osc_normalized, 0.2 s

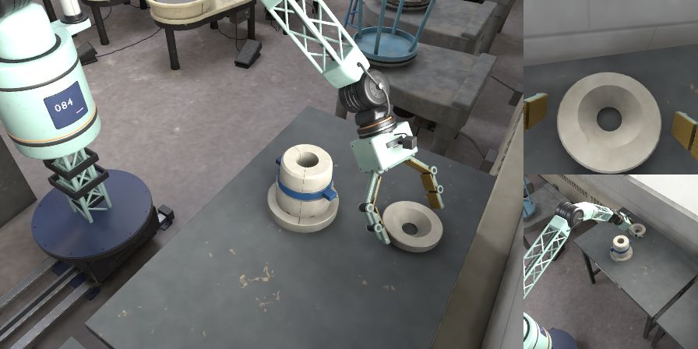R 1196 168 24, 62 -24 -75, -37 -93 0, 176. Camera 1249 -548 808, -40 59 -70, 83 56 0

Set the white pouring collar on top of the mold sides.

[-0.004, 0.004, 0.003, 0.006, 0.003, 0.002, -0.54]
